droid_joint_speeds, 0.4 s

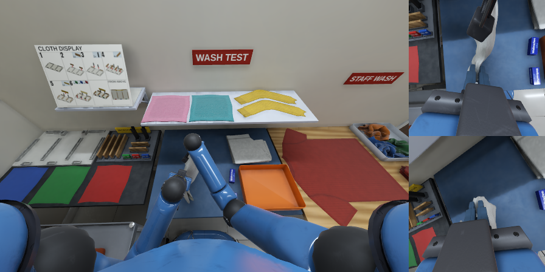R joints -35 21 100 -17 -92 47, 576 56 1052, 55 3 -83, -23 -95 -19, 8. L joints -33 -15 144 -20 -100 8, 382 107 1052, 55 4 -83, -22 -96 -19, 10. Torso joints 766. Base. Head 0 50. Camera 108 0 1688, 64 0 -77, 0 -100 0

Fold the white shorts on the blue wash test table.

[0.12, -0.25, 0.36, -0.01, 0.12, 0.41, 0.93, 0.06, -0.08, 0.04, -0.08, 0.26, -0.59, 0.94, 0.000, 0.000, 0.000, 0.000, 0.00, 0.00]
